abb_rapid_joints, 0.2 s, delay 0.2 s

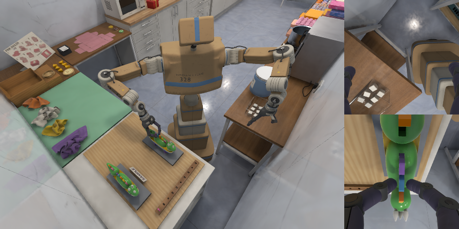R joints 107 70 -117 125 -48 -6 8, 386 -292 971, 35 36 -86, -69 72 2, 12, tips 0 -15 145, 0 14 146. L joints 123 38 -126 88 -76 25 -135, 430 358 1042, 0 0 -100, 0 -100 0, 126, tips 0 75 146, 0 -74 147. Torso joints 545. Base. Camera 971 -183 1915, -62 0 -79, 9 99 -7
T_ROB_R: MoveAbsJ [107.1,70.2,-116.7,125.2,-47.6,-5.7,7.9], vmax, fine, tool0;
T_ROB_R: g_MoveTo 12.0;
T_ROB_R: Set_thumb [0.0,-14.7,145.2];
T_ROB_R: Set_index [0.0,13.9,146.0];
T_ROB_L: MoveAbsJ [123.3,38.0,-126.5,88.4,-75.6,25.5,-134.5], vmax, fine, tool0;
T_ROB_L: g_MoveTo 126.1;
T_ROB_L: Set_thumb [0.0,74.6,146.0];
T_ROB_L: Set_index [0.0,-74.1,146.5];
Set_torso [544.7];
Set_base [0.0,0.0,0.0];

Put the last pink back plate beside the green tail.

T_ROB_R: MoveAbsJ [109.1,70.5,-115.5,126.1,-49.9,-4.3,9.6], vmax, fine, tool0;
T_ROB_R: g_MoveTo 14.7;
T_ROB_R: Set_thumb [0.0,-15.7,145.7];
T_ROB_R: Set_index [0.0,15.1,146.5];
